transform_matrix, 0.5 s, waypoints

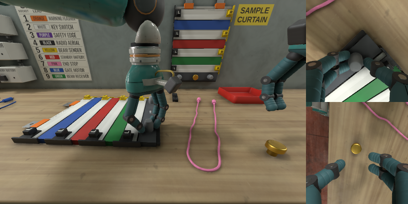R 371 -256 965, 0 0 -100, 98 21 0, 40, tips 0 -30 146, 12 28 147, -12 28 147. L 431 13 890, -1 -1 -100, -66 75 0, 22, tips 0 20 145, 12 -20 146, -12 -20 146. Base. Head 0 24. Camera 200 0 1055, 91 0 -41, 0 -100 0
right matrix: -0.210 0.978 0.000 0.371 0.978 0.210 -0.002 -0.256 -0.002 -0.001 -1.000 0.965; gripper: 0.040; thumb: 0.000 -0.030 0.146; index: 0.012 0.028 0.147; middle: -0.012 0.028 0.147
left matrix: -0.754 -0.656 -0.005 0.431 -0.656 0.754 -0.010 0.013 0.010 -0.004 -1.000 0.890; gripper: 0.022; thumb: 0.000 0.020 0.145; index: 0.012 -0.020 0.146; middle: -0.012 -0.020 0.146
base: 0.000 0.000 0.000
head: -0.002 0.417

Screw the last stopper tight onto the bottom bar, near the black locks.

right matrix: -0.210 0.978 -0.001 0.372 0.978 0.210 -0.002 -0.256 -0.001 -0.001 -1.000 0.964; thumb: 0.000 -0.029 0.146
left matrix: 0.015 -1.000 -0.006 0.431 -1.000 -0.015 -0.004 0.012 0.004 0.006 -1.000 0.889; gripper: 0.018; index: 0.012 -0.019 0.146; middle: -0.012 -0.013 0.147
head: -0.005 0.417
